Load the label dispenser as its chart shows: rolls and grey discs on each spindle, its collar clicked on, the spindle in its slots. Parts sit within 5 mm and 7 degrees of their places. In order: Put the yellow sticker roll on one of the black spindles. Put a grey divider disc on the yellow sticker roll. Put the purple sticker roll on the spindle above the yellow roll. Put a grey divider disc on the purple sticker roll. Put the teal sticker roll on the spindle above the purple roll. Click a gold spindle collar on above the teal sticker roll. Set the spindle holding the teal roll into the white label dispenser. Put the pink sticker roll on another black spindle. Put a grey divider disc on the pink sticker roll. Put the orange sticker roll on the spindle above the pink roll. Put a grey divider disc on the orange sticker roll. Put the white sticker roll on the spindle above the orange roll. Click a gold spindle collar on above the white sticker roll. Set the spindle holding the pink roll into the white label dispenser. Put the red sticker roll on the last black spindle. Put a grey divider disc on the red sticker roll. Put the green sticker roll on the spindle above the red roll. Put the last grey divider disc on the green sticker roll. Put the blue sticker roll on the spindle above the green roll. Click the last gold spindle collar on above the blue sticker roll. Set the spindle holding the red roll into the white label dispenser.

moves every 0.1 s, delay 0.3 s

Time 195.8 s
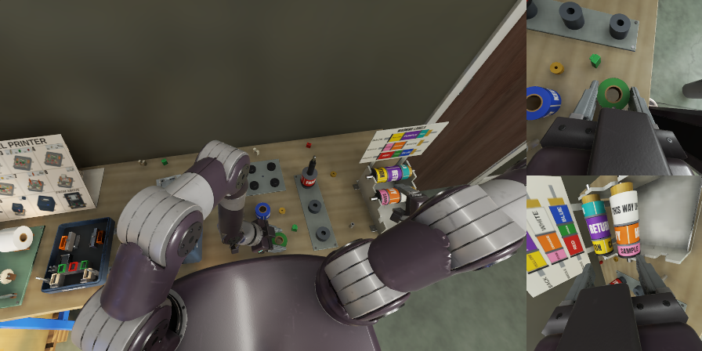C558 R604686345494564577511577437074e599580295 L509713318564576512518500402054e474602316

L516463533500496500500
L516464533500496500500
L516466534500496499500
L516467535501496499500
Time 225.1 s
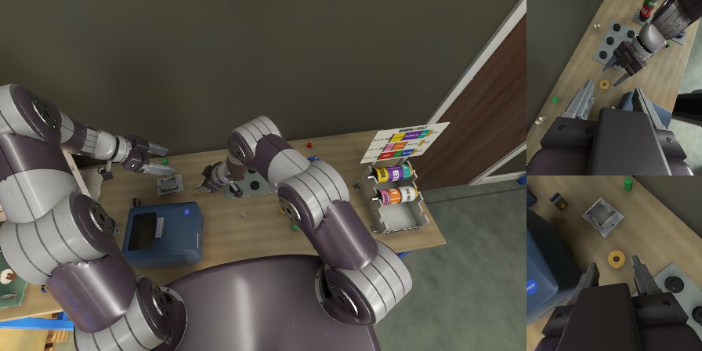C558 R436707370439576523536500593059e492600330 L422660360559576527541500409069e411562306

R491521503
R494515502
R496512501
R498506501
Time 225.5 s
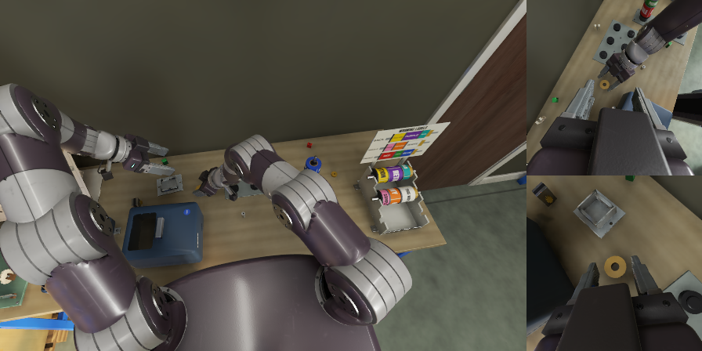C558 R431718372439576523535500593059e489614330 L422660360559576527542500409069e411562306

R500501500
hold
R501498499500500500471
hold
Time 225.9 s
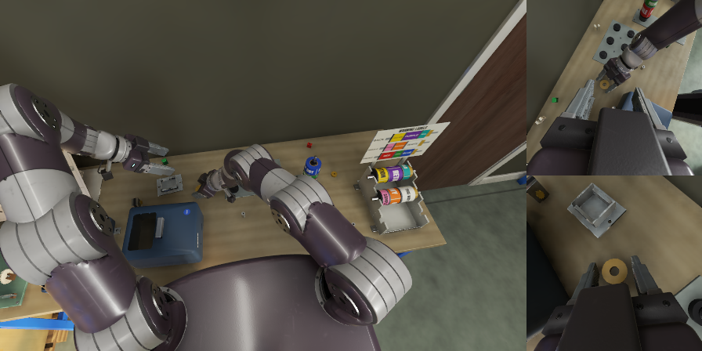C558 R429723373439576523536500593059e489621329 L422660360559576527541500409069e411562306

hold
hold
hold
hold
